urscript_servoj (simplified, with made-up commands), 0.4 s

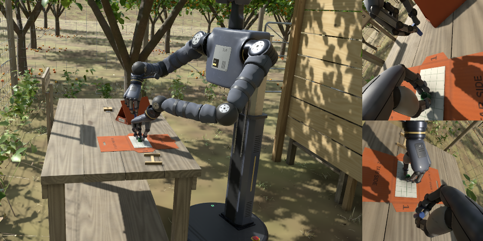R joints 23 54 -34 116 60 -70 -4, 452 -226 111, -10 -8 -99, 70 70 -13, 6, tips 15 36 123, 23 56 125, 6 57 125, -10 42 57, -22 41 51. L joints 43 15 -69 86 50 -51 -13, 490 -83 25, 8 -3 -100, -31 95 -5, 11, tips 15 -32 124, 23 -56 125, 6 -60 125, -10 -43 56, -22 -42 51. Torso joints 756. Base. Camera 1237 1400 616, -52 -80 -29, -85 53 7
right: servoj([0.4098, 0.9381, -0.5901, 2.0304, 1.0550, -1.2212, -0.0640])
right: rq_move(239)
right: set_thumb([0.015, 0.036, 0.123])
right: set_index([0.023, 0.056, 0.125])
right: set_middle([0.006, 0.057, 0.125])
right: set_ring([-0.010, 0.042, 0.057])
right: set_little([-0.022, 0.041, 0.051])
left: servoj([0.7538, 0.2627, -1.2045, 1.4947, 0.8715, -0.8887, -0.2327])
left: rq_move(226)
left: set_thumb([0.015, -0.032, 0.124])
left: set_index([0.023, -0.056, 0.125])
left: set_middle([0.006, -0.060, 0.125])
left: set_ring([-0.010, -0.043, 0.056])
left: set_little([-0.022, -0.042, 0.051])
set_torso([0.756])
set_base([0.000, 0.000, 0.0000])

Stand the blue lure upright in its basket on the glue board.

right: rq_move(255)
right: set_thumb([0.016, 0.041, 0.122])
right: set_index([0.023, 0.053, 0.124])
right: set_middle([0.006, 0.055, 0.124])
right: set_little([-0.021, 0.040, 0.052])
left: servoj([0.7499, 0.2623, -1.2061, 1.4930, 0.8669, -0.8859, -0.2319])
left: rq_move(211)
left: set_thumb([0.015, -0.029, 0.124])
left: set_index([0.024, -0.059, 0.125])
left: set_middle([0.006, -0.064, 0.126])
set_base([0.000, 0.000, 0.0003])
